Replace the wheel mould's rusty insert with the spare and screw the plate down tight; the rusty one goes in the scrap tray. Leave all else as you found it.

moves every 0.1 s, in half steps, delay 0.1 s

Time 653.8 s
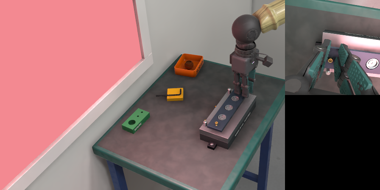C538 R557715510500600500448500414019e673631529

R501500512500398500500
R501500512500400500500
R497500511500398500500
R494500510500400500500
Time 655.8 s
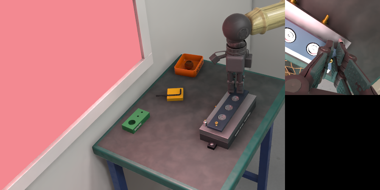C538 R550715514500600500531500595008e667659542

R504500507500576500500e508490498
R508500508502600499500
R510500508502604499500
R512500505500606500500
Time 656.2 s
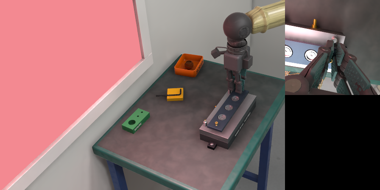C538 R551715515500600500578500563008e670655541

R513500503500606500500
R513500501499602498500
R512500499499602498500
R511500495502600499500
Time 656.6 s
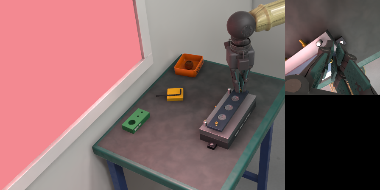C538 R554715516500600500599500488008e673649539

R511500493502600499500e508474490
R510500491499600498500
R508500490498600499500
R505500488500600500500
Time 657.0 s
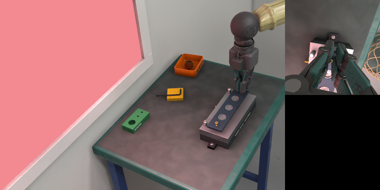C538 R557715515500600500563500422008e674643536

R503500487500600500500
R501500487500600500500
R498500486500602500500
R496500487500604500500
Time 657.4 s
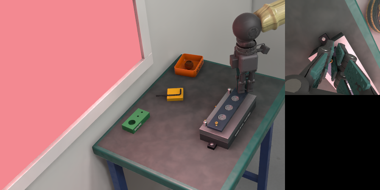C538 R557715512500600500491500400008e674634531

R492500488500606500500
R490500488500604500500
R489500491500604500500
R488500493500608500500
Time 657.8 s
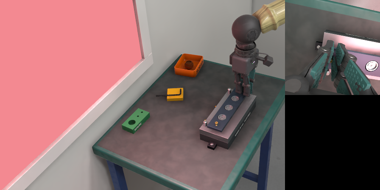C538 R556716509501600500422501437008e670625524

R486500495500610500500
R485500498502610499500
R486500502502610499500
R487500504502610499500
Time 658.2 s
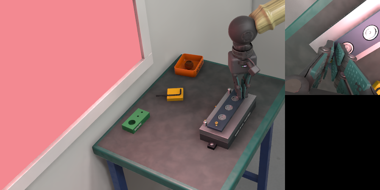C538 R553716509501600500401501516008e664614514

R489500505502590501510
R495500504502546501500
hold
hold
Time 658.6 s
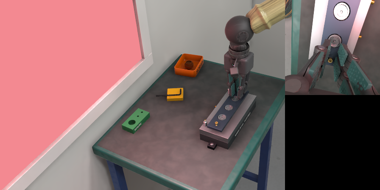C538 R551716509500600500422500563018e661609508

hold
hold
hold
R505500496500452500500
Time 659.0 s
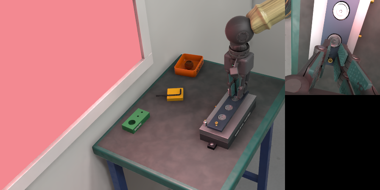C538 R551716509500600500422500563018e661609508

R511500493500404500500
R515502496500388500500
R514500498499386498500
R513498501499388498500
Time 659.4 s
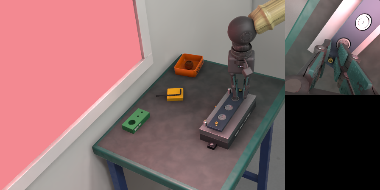C538 R554716509500600501400500499018e667619519

R512500505498392501500
R512502507498394501500
R510500508500396500500
R507500509500396500500
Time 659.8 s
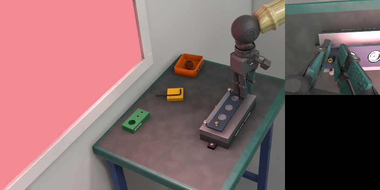C538 R556716510500600500433500426018e672629528

R505500511500396500500
R502500514500396500500
R499500513500396500500
R497502511500398500500
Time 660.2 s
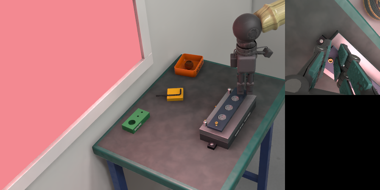C538 R557715513500600500506500400018e674638533

R495500512500398500500e498542521
R492500510499396498500
R490500509500396500500
R489500505500396500500
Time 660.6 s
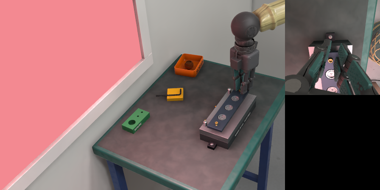C538 R556715515500600500575500434018e674647538

R488500503500398500500
R486502502500396500500
R485500500500396500500
R486500495500396500500
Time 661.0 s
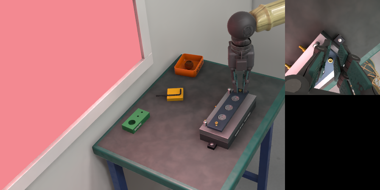C538 R553715516500600500600500507018e671653540

R488500493500398500500
R490500492500398500500e488532510
R491500490500396500500
R493500489500396500500
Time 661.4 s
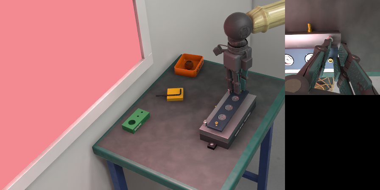C538 R551715515500600500565500576018e668659542

R495500489500408500482
R498500492500446500500
R499500496500482500500
hold
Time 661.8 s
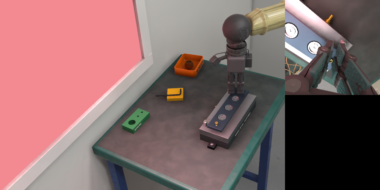C538 R550715513500600500517500599008e667661542

R500500500500510500500
R502500506500548500500
R505500509500586500500
R507500511500602500500
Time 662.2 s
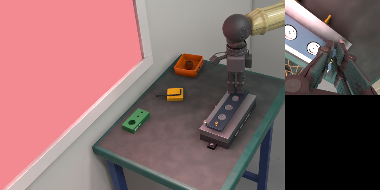C538 R550716514500600500541500591008e668659542

R509500510502604499500
R510500508502602499500
R512500505500602500500e513480494
R513500503500602500500e513480494
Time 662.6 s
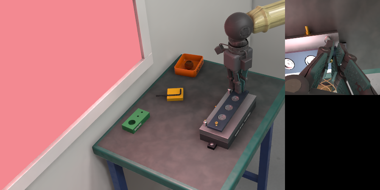C538 R552716516500600500593500536008e671654540

R512500499502604499500e510474491
R512500497501604498500
R511500495499604498500
R511500493500602500500
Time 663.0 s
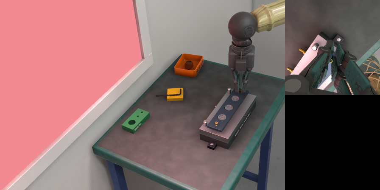C538 R555716516500600500591500458008e673648538

R510500491500602500500
R508500490500602500500
R505500486500604500500
R503500487500604500500
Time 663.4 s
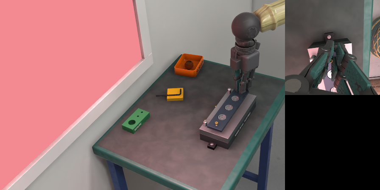C538 R557716514500600500534500406008e675640534

R498500486499602498500
R496498487499602498500
R494500487500604500500e489464476
R492500488501604502500
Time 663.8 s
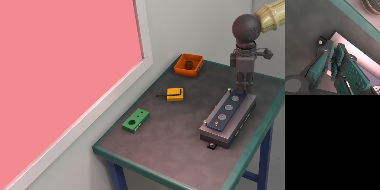C538 R557716511501600500457501410008e672631529

R491500490500604500500
R488500493500604500500
R486500494500608500500
R487500497500610500500
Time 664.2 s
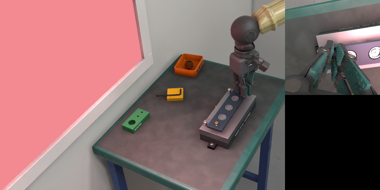C538 R555716509500600500405500468008e668622521

R485500500502612499500
R486500502502614499500
R488500503502600499510
R492498502502556499500
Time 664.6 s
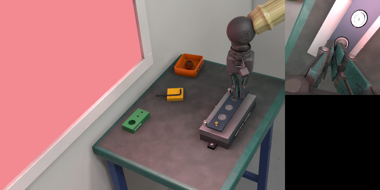C538 R552716509501600500414501551008e662611511

hold
R501500502
hold
hold
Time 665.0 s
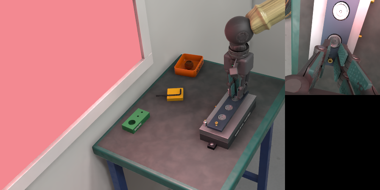C538 R551716509501600500422500563018e661610509

R496480495500484500500
R493462489500462500500
R487470485500430500500
R483488478500404500500
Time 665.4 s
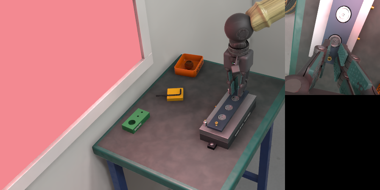C538 R550711508500600501411500545018e663612512

R481498476500392500500
R483498476500390500503
R481498476498390501500
R481500476498390499500
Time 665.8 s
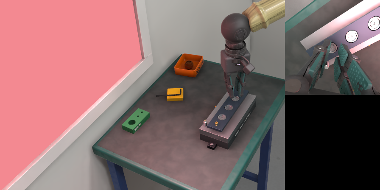C538 R546710503500600501406500466021e661622520

R481500476500390500500
R480498474500390500500
R482498474500390500500
R481500476500390500500
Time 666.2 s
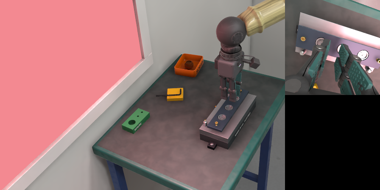C538 R542709497501600501463501407021e657631525

R481500476500390500500
R482498474498390501500
R482498474498390501500
R483500476500388500500
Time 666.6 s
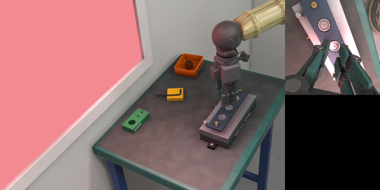C538 R538709492500600500545500411021e652640529

R480500474500388500500
R480498474500390500503
R481498476500394500500
R483500476500394500500e471538506
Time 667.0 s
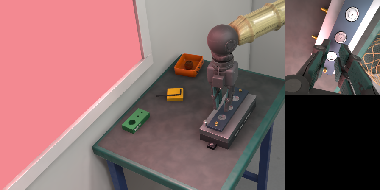C538 R534709487500600500597500474024e646647530

R483500476500394500500e471538506
R483498476500394500500
R483498476500394500500
R483498476500396500500
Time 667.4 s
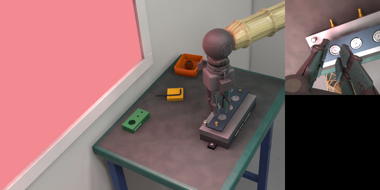C538 R530708481500600500585500552024e640654531

R482498478500396500500
R482500478500396500503
R483500476500394500500
R483498476500394500500
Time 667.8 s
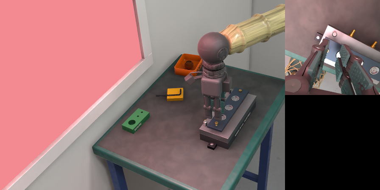C538 R526708477500600500522500598027e633660530

R486498481500420500500e476524496
R493500489500462500500
hold
hold
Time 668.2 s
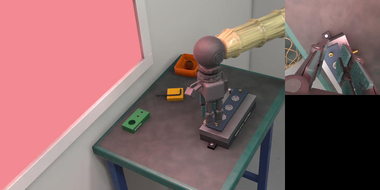C538 R524708473500600500474500597027e630663530

hold
R500516500500500500492
R500532500500500500491
R500534500
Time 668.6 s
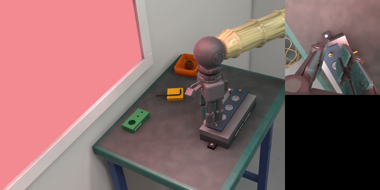C538 R524710473500600500474500597024e630665530

R502524499
R502512499
R500504500500500500482
hold
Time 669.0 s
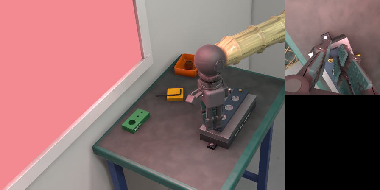C538 R524715474500600500475500597015e630666531

hold
hold
R500500500500508500500
R499500504500544500500
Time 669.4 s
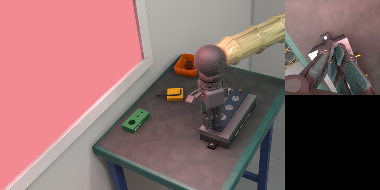C538 R524715474500600500475500597008e630666531

R501500510500584500500
R501500512502600499500
R503500512502602499500
R507500511502602499500e514478498
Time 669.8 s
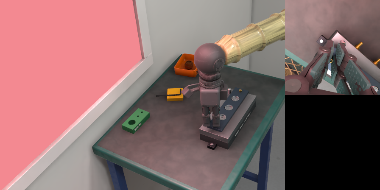C538 R524715476500600500536500593008e633661530

R509500510502604499500
R510500508502604499500
R512500505500604500500
R513500503500602500500
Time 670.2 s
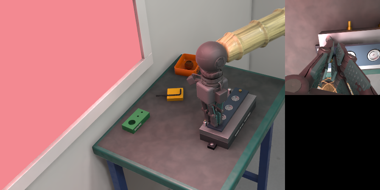C538 R526715478500600500592500539008e636655529

R513500501500602500500
R512500497501604498500
R511500495501602498500
R511500493500602500500
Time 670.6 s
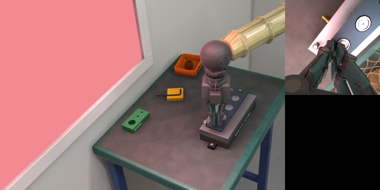C538 R529715478501600500593500462008e639646527

R510500491500604500500
R508500490500604500500
R505500486500602500500e502462479
R503500487500604500500e499462475
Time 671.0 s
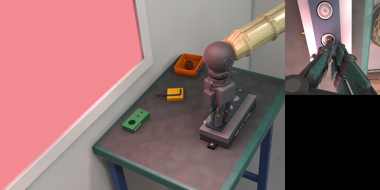C538 R531715476500600500539500408008e641637523

R500500485500604500500
R496500487500604500500
R494500487500602500500
R492500488500606500500
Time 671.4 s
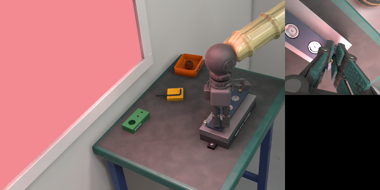C538 R531715473500600500461500408008e640628515

R489500491500608500500
R487500491500610500500
R486500494500612500500
R485500498502614499500
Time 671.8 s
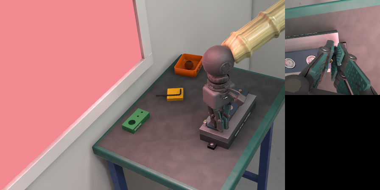C538 R529715471501600500406501467008e637617504

R487500499502602501510
R492500500502560501500
hold
R499500502500502500500
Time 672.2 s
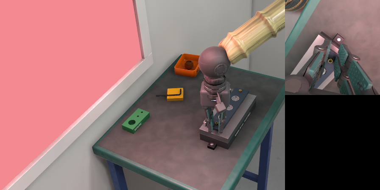C538 R527715470501600500403501526018e635611496

R500498500
hold
hold
R502500499500492500500
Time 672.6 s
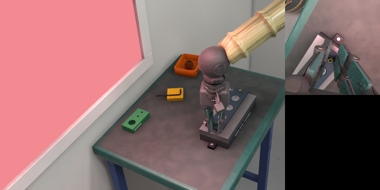C538 R527715471501600500403501526018e635611496

R506500498500452500500
R512500499500410500500
R514500505500392500500
R514500505500388500500
